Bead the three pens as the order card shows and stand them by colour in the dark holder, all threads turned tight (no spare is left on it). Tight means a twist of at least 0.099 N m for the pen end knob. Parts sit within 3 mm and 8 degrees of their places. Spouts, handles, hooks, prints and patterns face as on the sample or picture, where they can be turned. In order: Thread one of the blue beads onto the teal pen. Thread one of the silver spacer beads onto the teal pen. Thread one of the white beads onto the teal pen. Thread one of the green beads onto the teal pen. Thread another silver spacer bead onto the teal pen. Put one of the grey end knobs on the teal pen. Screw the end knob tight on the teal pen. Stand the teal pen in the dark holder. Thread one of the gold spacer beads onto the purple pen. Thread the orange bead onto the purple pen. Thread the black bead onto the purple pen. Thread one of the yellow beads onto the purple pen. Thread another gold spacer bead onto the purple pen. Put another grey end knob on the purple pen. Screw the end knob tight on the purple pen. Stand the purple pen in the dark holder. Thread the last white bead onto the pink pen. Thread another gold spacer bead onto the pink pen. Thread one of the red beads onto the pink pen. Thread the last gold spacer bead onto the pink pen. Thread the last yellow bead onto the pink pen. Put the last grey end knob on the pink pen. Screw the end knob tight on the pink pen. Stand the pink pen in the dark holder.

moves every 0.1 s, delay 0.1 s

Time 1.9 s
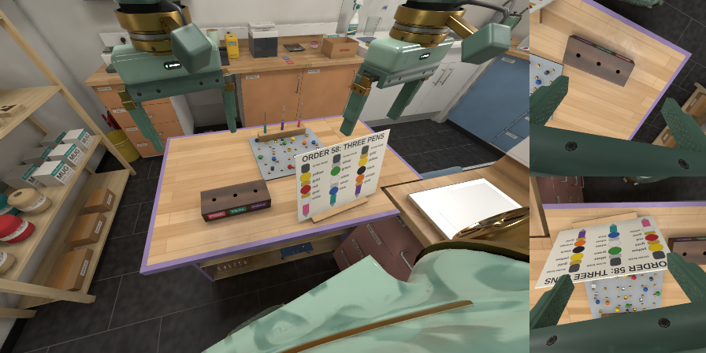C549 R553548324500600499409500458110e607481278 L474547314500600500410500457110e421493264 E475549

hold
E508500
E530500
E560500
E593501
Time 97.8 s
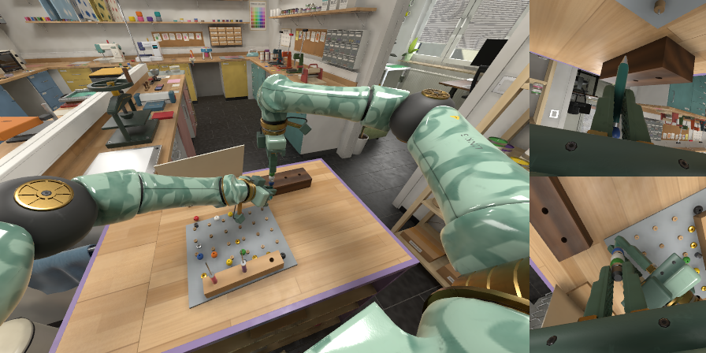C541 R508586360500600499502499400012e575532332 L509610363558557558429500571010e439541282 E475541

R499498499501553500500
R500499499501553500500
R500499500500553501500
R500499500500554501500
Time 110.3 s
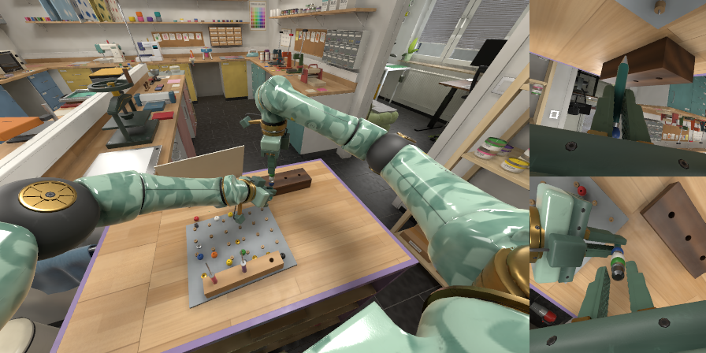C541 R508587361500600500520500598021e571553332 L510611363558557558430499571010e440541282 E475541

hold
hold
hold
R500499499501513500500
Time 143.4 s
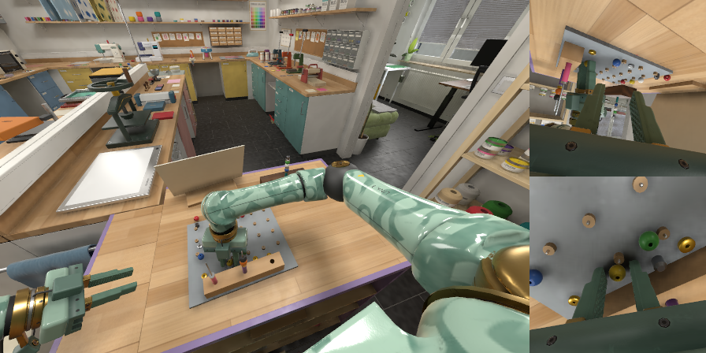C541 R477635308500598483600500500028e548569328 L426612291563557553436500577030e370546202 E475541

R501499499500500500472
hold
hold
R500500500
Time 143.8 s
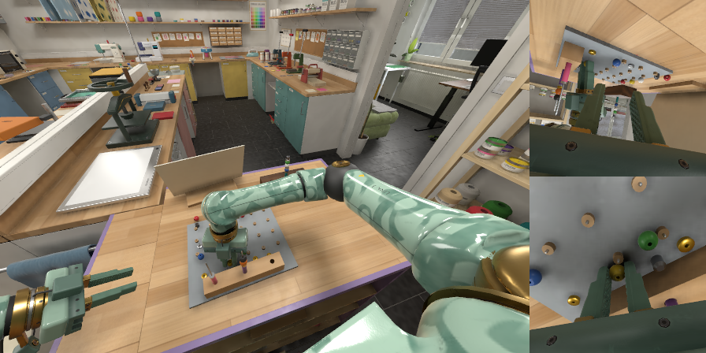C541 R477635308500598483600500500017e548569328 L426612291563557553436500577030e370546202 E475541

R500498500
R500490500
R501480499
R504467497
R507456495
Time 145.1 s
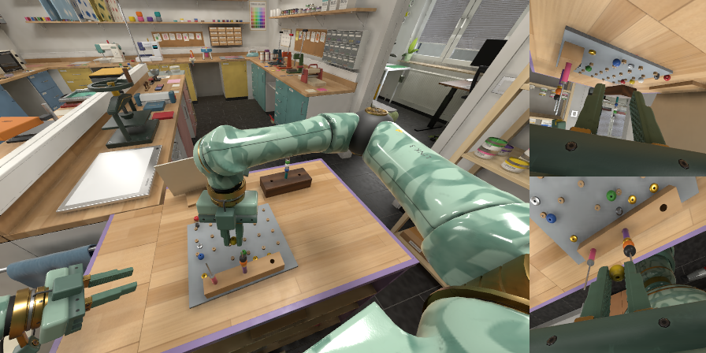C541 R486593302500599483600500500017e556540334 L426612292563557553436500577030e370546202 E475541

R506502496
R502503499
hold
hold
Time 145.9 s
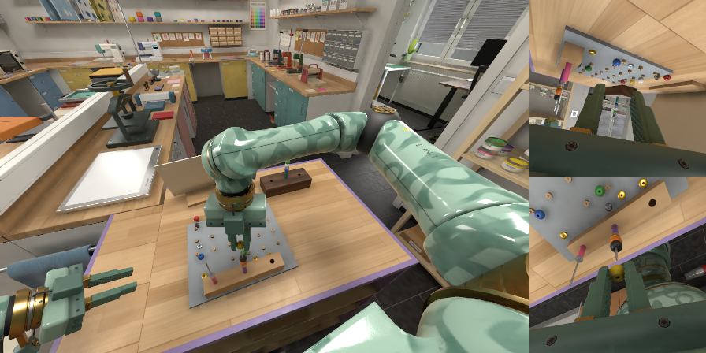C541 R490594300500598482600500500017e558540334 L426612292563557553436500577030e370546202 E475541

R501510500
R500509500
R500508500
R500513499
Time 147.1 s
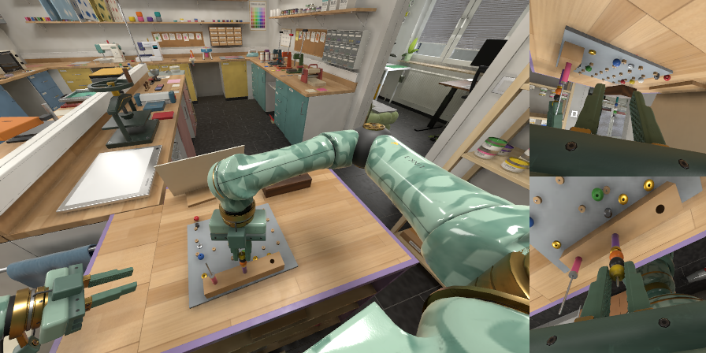C541 R490605300500598482600500500017e558549334 L426612292563557553436500577030e370546202 E475541

R501500500500500500508
hold
hold
R500498499
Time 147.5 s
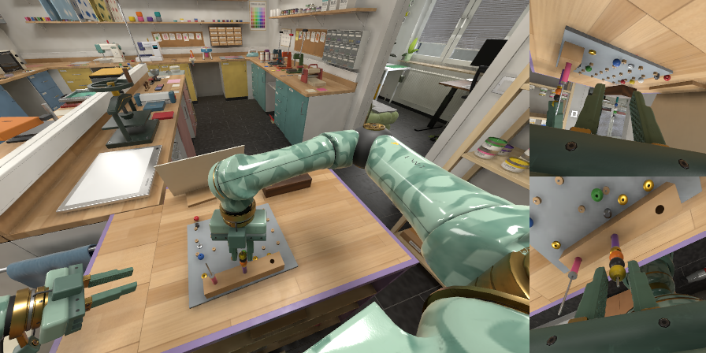C541 R490605300500598482600500500025e558549334 L426612291563557553436500577030e370546202 E475541

R500490499
R500481500e500489501
R501473501e501484501
R503471502501499500500
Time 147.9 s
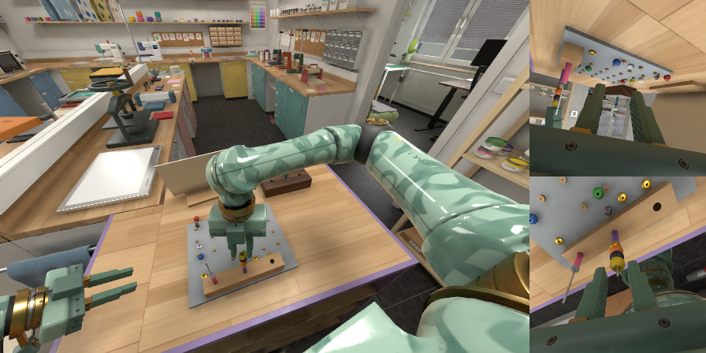C541 R490600300500598482600500500025e558546334 L426612291563557553436500577030e370546202 E475541

R510483508502497500500
R516500515503494500500
R519520518504491500500
R519536517506489500500
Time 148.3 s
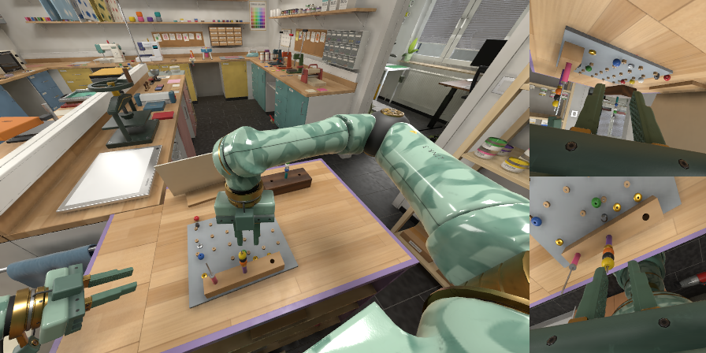C541 R494595305501599486600500507025e562541334 L426612292563557553436500577030e370546202 E475541

R518544517507488500500
R518546518507487501500
R518543517506488501500
R517539515506489501500
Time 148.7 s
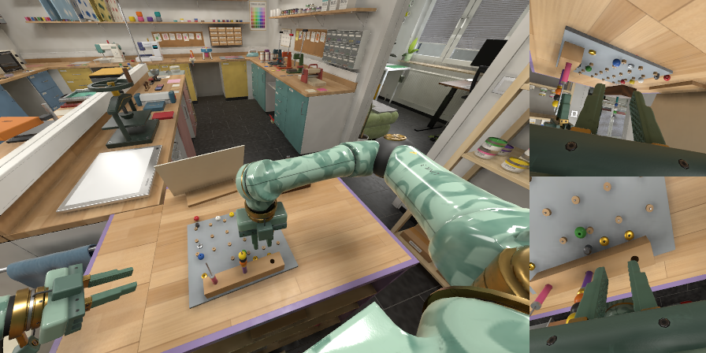C541 R502614312502600495597500525025e571554332 L426612291563557553436500577030e370546202 E475541

R511530510504493501500
R505521505502497501500
R501511502501499501500
R501505500
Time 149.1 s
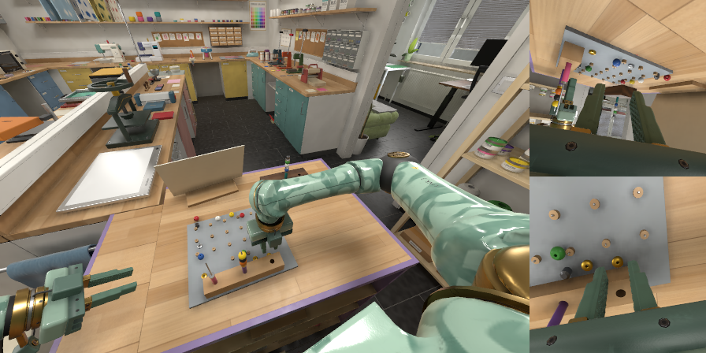C541 R506626316500600499594500534025e577563328 L426612291562557553436500577030e370546202 E475541

R501502500
hold
hold
hold
R499507498
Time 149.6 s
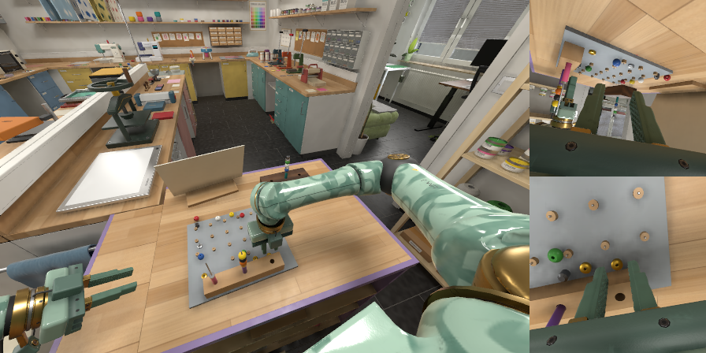C541 R506627316500600500594500534025e577564328 L426612291563557553436500577030e370546202 E475541

R498515498
R499517499
R500515499
R501510499
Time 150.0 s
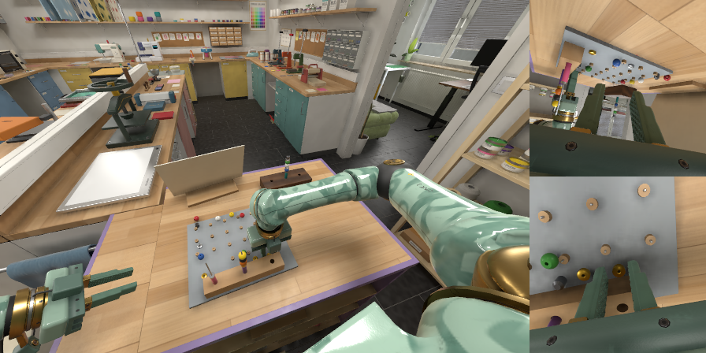C541 R506633316500600499594500534025e577567327 L426612291563557553436500577030e370546202 E475541

R500505500
hold
R500500500
R501499499500500500475
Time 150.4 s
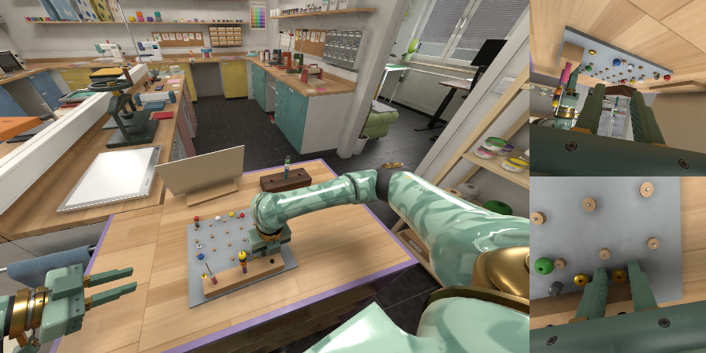C541 R506635316500600499594500534025e576569327 L426612291563557553436500577030e370546202 E475541

hold
R500500500
hold
R500498500
R500489500
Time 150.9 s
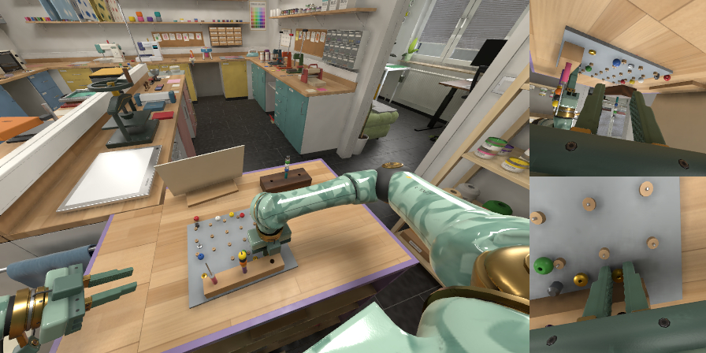C541 R506635315500600499594500534014e577569326 L426612291563557553436500577030e370546202 E475541

R499479499
R496466496500501500500
R493455493500502500500
R488451488500504500500
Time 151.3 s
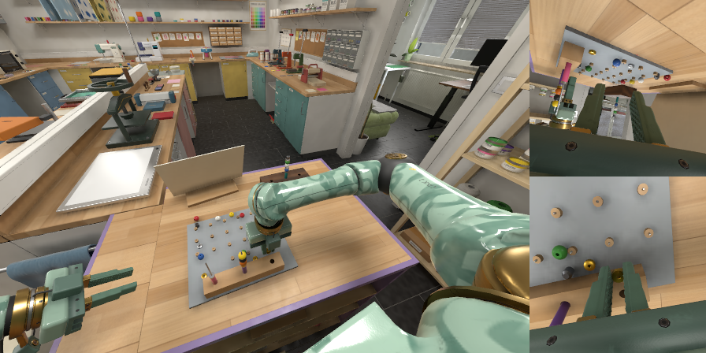C541 R505624315500600500594500533014e576564328 L426612291563557553436500577030e370546202 E475541

R484451484500506499500
R482452482499506499500
R480453481499506500500
R479460480499506500500
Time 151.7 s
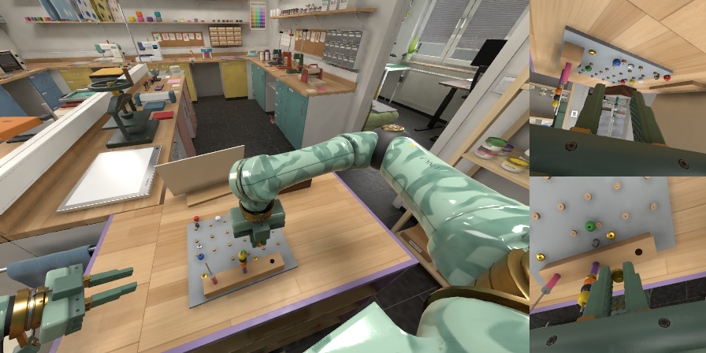C541 R498603308500600500597500525014e567549333 L426612291563557553436500577030e370546202 E475541

R480470480500506500500
R484484484500504500500
R489496489499502500500e486499500
R495502494499501501500
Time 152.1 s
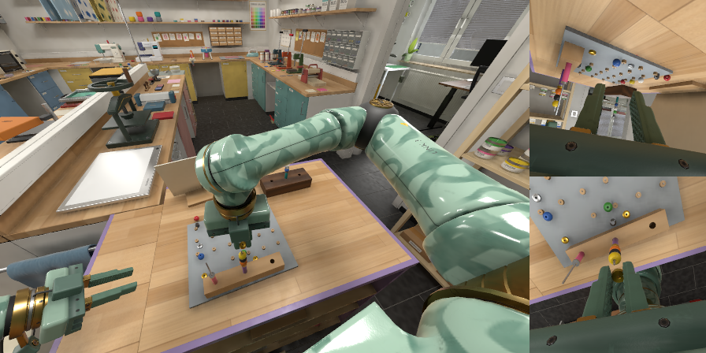C541 R490593301501600500598499518014e555537334 L426612292563557553436500577030e370546202 E475541

R499503498
hold
hold
R500500500
hold
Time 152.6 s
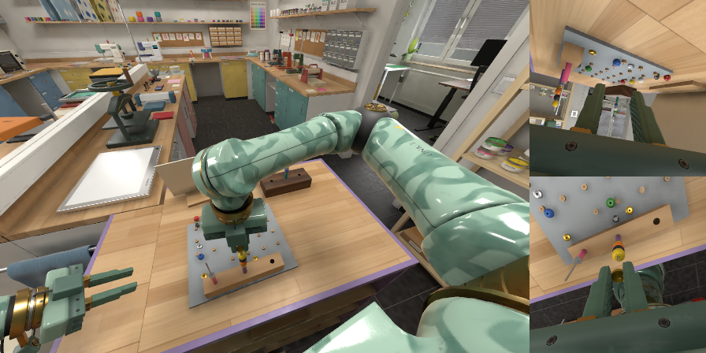C541 R489594300500600500598500517014e554539334 L426612292563557553436500577030e370546202 E475541

hold
R500504503
R501508505
R501510504
R501510501
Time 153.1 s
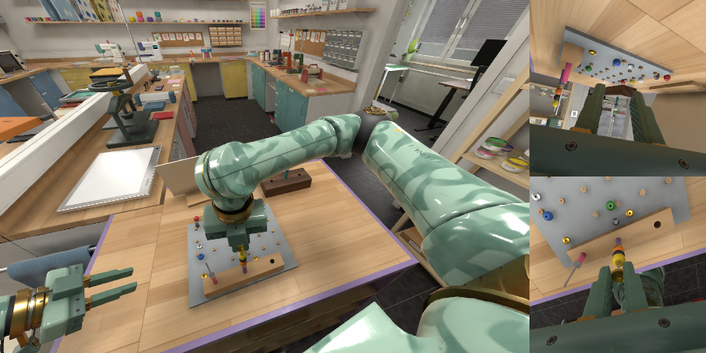C541 R490596301500600499598500517014e554541334 L426612292563557553436500577030e370546202 E475541

R500510500
R500509500
R500509500
R501508500
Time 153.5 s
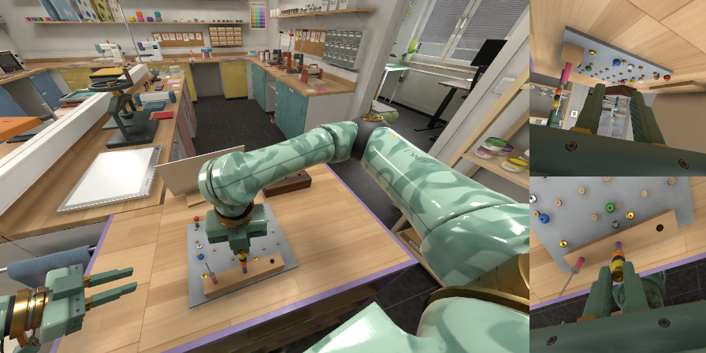C541 R489600302500600500598500517014e554544334 L426612292563557553436500577030e370546202 E475541

R501504500
hold
R500500499
hold
hold
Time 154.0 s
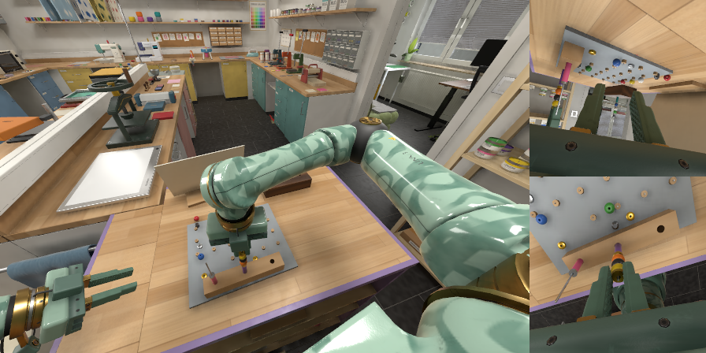C541 R490602302500600500598500517014e555546334 L426612292563557553436500577030e370546202 E475541

hold
R500500500500500500510
R500500500500500500509
hold
hold
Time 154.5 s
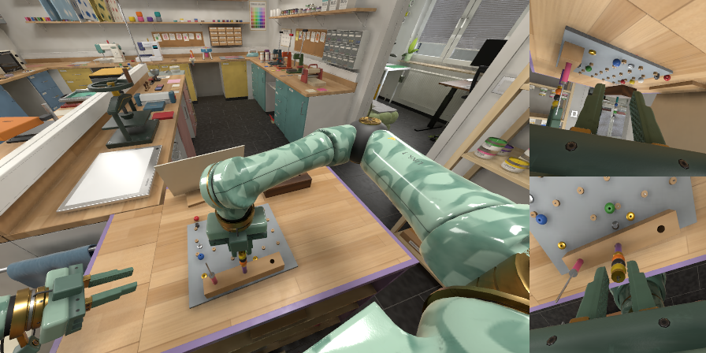C541 R489602302500600500598500517023e555546334 L426612292563557553436500577030e370546202 E475541

R500498504
R499496512
R493497519500501500500
R485502523500503500500
R477509525500505500500
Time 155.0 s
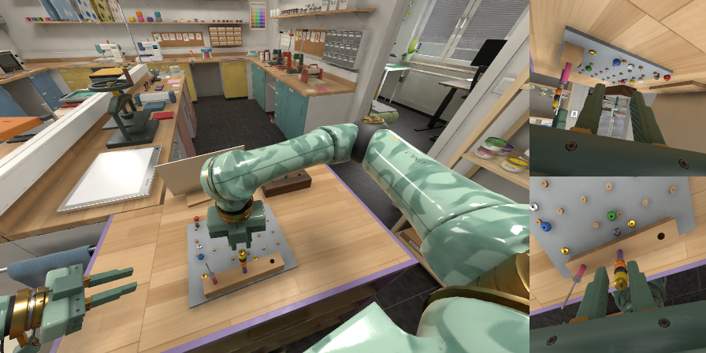C541 R488601306500600499599500517023e555545334 L426612292562557553436500577030e370546202 E475541

R469516526501507500500
R465519526501508500500
R464520527500509500500
R463520528500509500500
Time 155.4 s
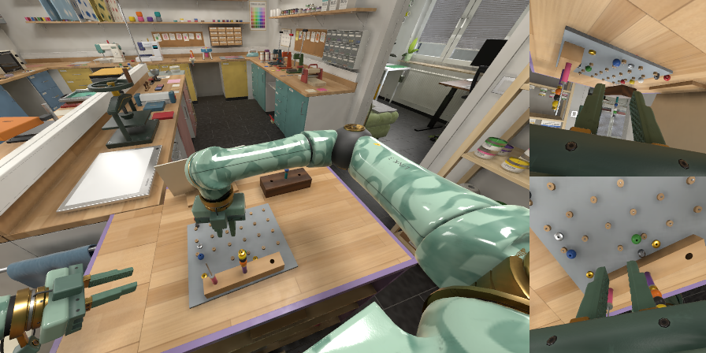C541 R476607317500600499600500508023e546550333 L426612292562558553436500577030e370546202 E475541

R463520528501508501500
R462520527501508501500
R462521527501509501500
R464520526501509501500
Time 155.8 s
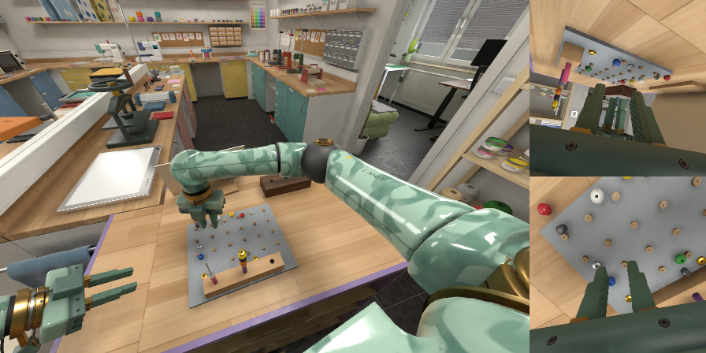C541 R459616330501600499600499495023e531556328 L426612292562558553436500577030e370546202 E475541

R467518524501508501500
R475516518501506500500
R486514510
R494511505
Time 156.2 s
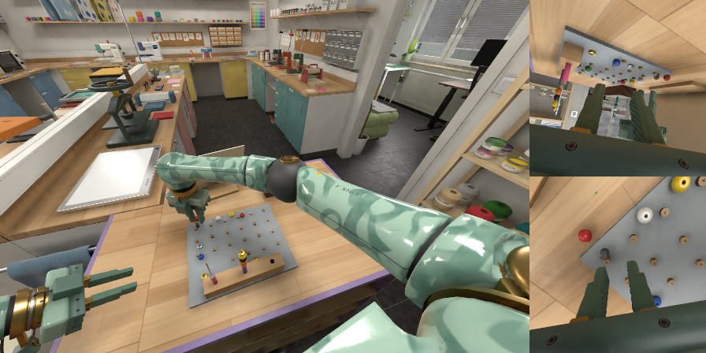C541 R446624340501600498599499483023e513560318 L426612292562558553436500577030e370546202 E475541

R498507502501501501500
R499503500
hold
hold
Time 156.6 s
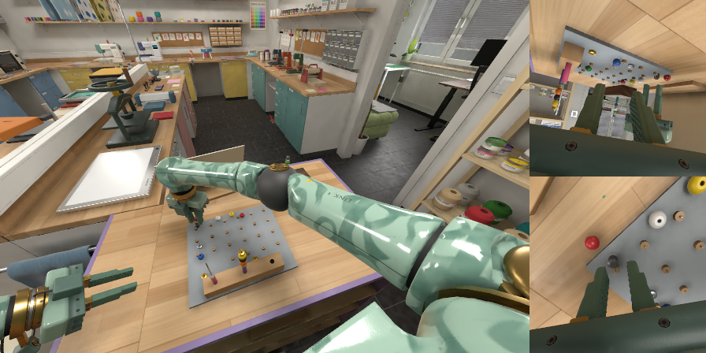C541 R444627341501600499598499482023e510561315 L426612292563557553436500577030e370546202 E475541

hold
R499506501
R497513502
R497516501
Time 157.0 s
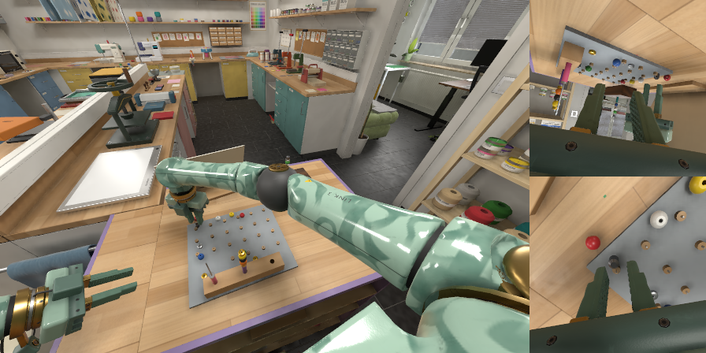C541 R443628341500600500598500482023e509561314 L426612292563557553436500577030e370546202 E475541

R499514499
R501509499
R501504500
R500502500
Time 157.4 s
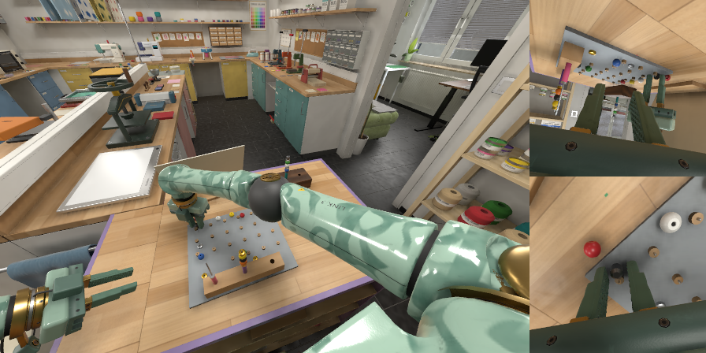C541 R443634342500600500598500482023e506564311 L426612292563557553436500577030e370546202 E475541

R500500500500500500477
hold
hold
hold
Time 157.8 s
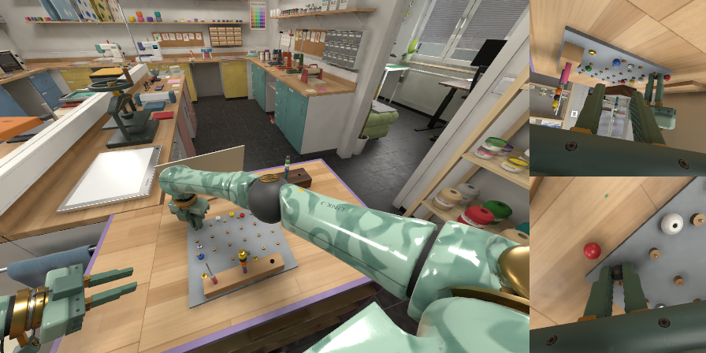C541 R443635342500600500598500482013e506564310 L426612292563557553436500577030e370546202 E475541

R500498499
R501491499500499500500
R503484498500497500500
R510481492500490500500
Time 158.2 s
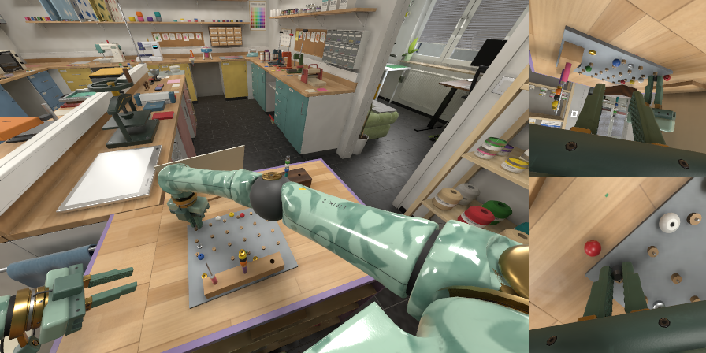C541 R443632342500600500599500483013e507563311 L426612292563557553436500577030e370546202 E475541

R517480485500482500500
R525477479500475500500
R530474474499470500500
R532474472499468500500e538490521
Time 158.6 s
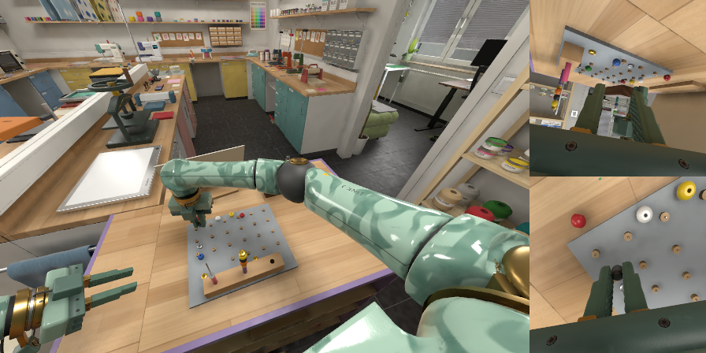C541 R451623334500600501599500513013e520562322 L426612291563557553436500577030e370546202 E475541

R532473472499467500500
R532473472499468499500
R532473472499467499500
R532473472499467499500
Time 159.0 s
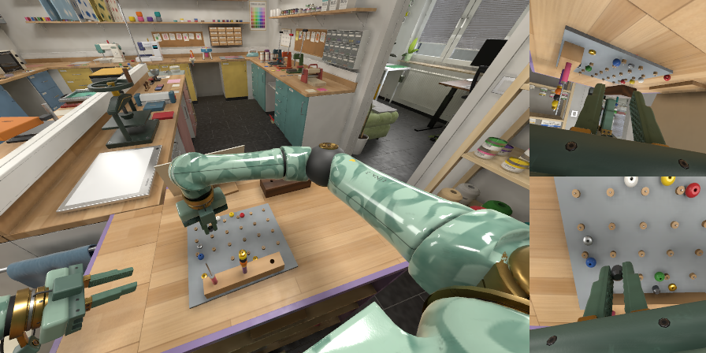C541 R465612322499600501582500557013e536558329 L426612292563557553436500577030e370546202 E475541

R532473472500467499500
R532473472500467499500
R532473472499468499500
R529475474499470499500
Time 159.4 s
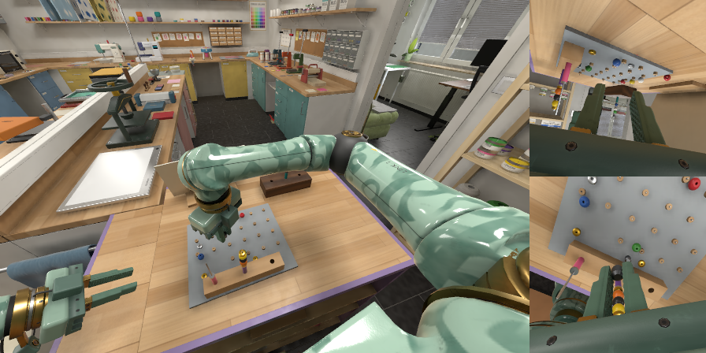C541 R479600310499600501545499589013e547552333 L426612292563557553436500577030e370546202 E475541

R526478477500473499500
R519485482499480499500
R512491489499487499500
R506498495
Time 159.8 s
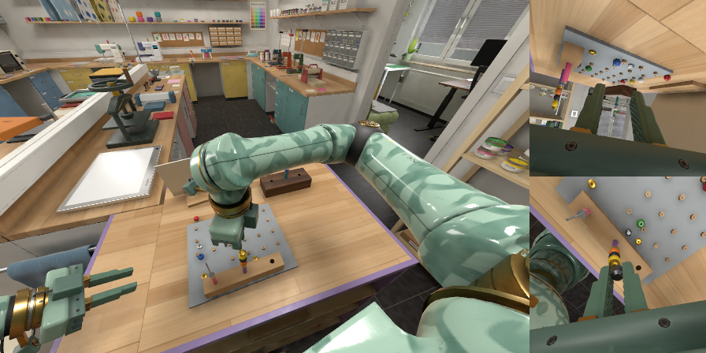C541 R489592302500600500512500599013e553547334 L426612292563557553436500577030e370546202 E475541

R502502498500498500500
hold
hold
hold
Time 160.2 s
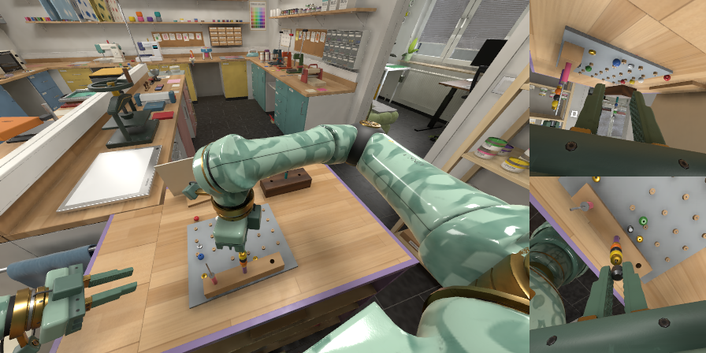C541 R490593301500600500509500600013e554547334 L426612292563557553436500577030e370546202 E475541

R500504498
R500508497
R501510498
R501510499
R500508500
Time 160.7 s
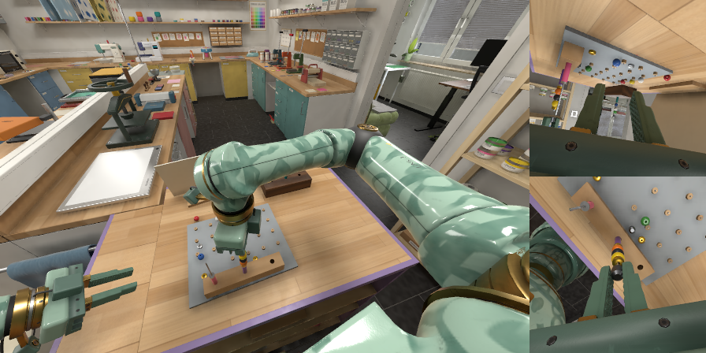C541 R490596300500600500509500600013e553550334 L426612292563557553436500577030e370546202 E475541

R500506500
R500506500
R500505500
hold
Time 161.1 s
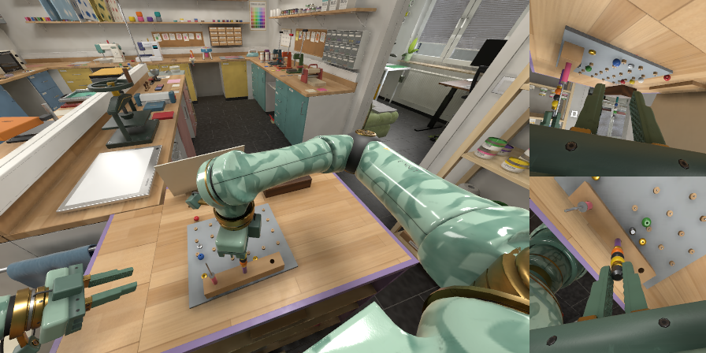C541 R490599300500600500509500600013e554552333 L426612292563557553436500577030e370546202 E475541

R500501500500504500500
R500501500500523500500e501497501
R500501500500543500500
R500501500500552500500
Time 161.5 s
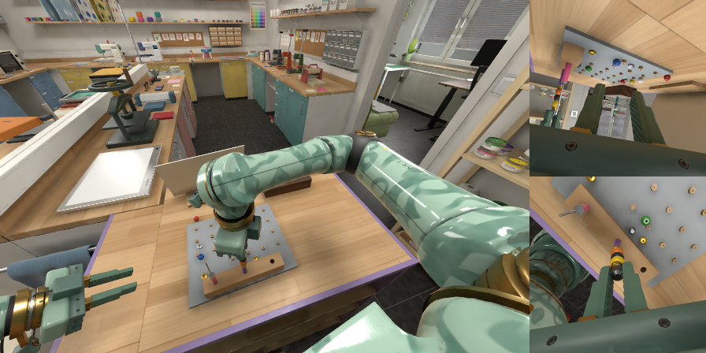C541 R490599301500600500523500597013e554552333 L426612292563557553436500577030e370546202 E475541

R500501500500555500500
R500500500500555500500
R500500500500555501500e500485500
R500500501500554500500
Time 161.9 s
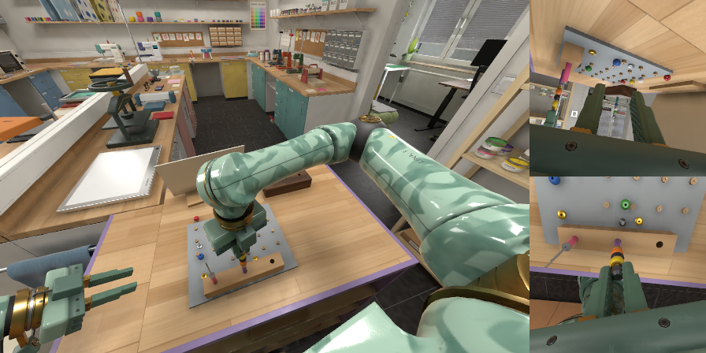C541 R490599300501600500586500552013e554544334 L426612292563557553436500577030e370546202 E475541

R500500500500554500500
R500500500500554500500
R500500500500554500500
R500500500500555500500
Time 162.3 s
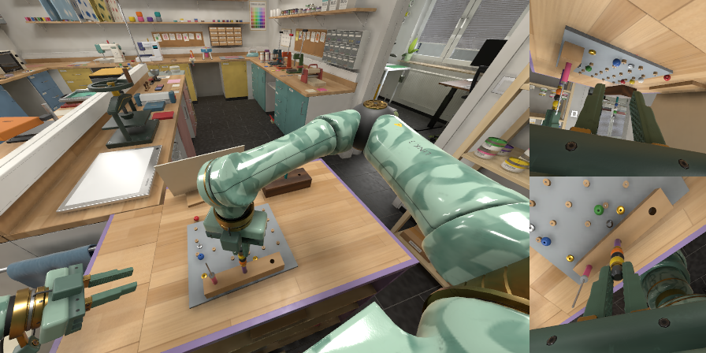C541 R490599301500600500596500474013e554536334 L426612292563557553436500577030e370546202 E475541

R500500500500551500500
R500500500500531500500
R500500500500511500500e500500500
hold
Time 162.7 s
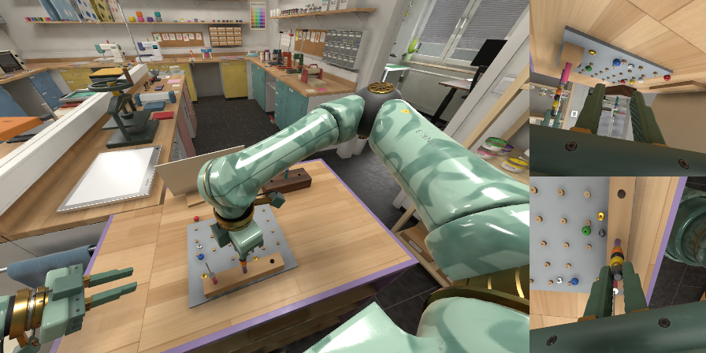C541 R490599301500600500559500419013e553530333 L426612292563557553436500577030e370546202 E475541

hold
hold
R501493499
R501484499
